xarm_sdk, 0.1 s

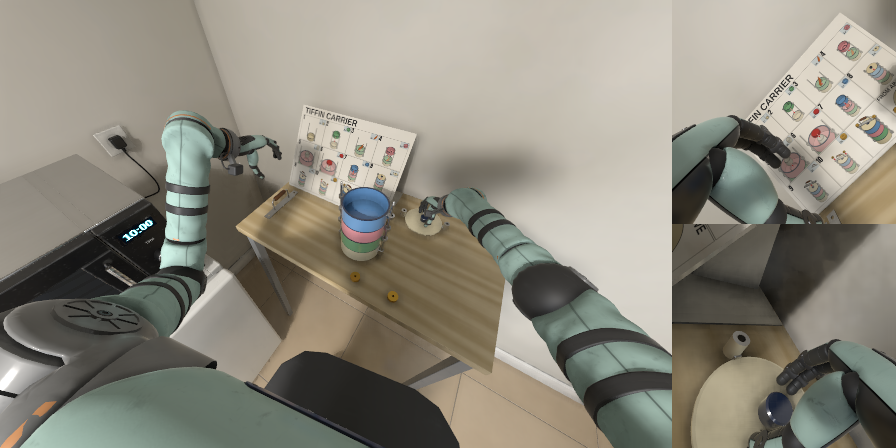R 672 -71 27, 1 12 -99, 95 32 5, 48, tips 12 9 104, 18 69 105, 3 70 105. L 494 366 253, 30 -6 -95, -93 20 -31, 56, tips 13 -5 104, 18 -73 105, 3 -74 105. Base. Head 20 47. Camera 85 29 592, 61 23 -76, 34 -94 -1
right.set_servo_cartesian([672.3, -71.0, 27.0, 177.1, -6.5, 109.0])
right.set_gripper_position(504)
right.move_thumb(12.2, 9.2, 104.3)
right.move_index(17.5, 69.4, 105.1)
right.move_middle(2.9, 69.8, 105.0)
left.set_servo_cartesian([493.6, 365.7, 252.6, -162.1, 0.0, -102.2])
left.set_gripper_position(590)
left.move_thumb(12.8, -4.7, 104.4)
left.move_index(18.2, -73.1, 105.1)
left.move_middle(3.1, -73.5, 105.3)
base.move(0.0, 0.0, 0.0)
head.move(20.0, 47.2)

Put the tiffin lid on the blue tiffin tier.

right.set_servo_cartesian([672.3, -70.9, 27.3, 177.1, -6.4, 108.9])
right.set_gripper_position(431)
right.move_thumb(12.2, 14.2, 104.3)
right.move_index(17.5, 65.4, 105.1)
right.move_middle(3.9, 65.8, 105.0)
left.set_servo_cartesian([493.7, 365.8, 252.5, -162.1, 0.0, -102.2])
left.move_thumb(12.8, -4.8, 104.4)
left.move_index(18.2, -73.2, 105.1)
left.move_middle(3.1, -73.4, 105.3)
base.move(0.1, 0.1, 0.0)
head.move(19.9, 47.2)
